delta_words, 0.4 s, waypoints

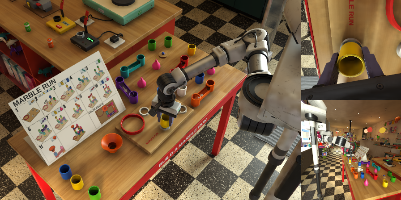R 61 1085 853, 0 100 0, -89 0 46, 41. Base. Camera 1145, 0 74 67, 100 0 0

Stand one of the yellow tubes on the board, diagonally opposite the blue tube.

R down 6 tipleft 1 open 27 B500500500
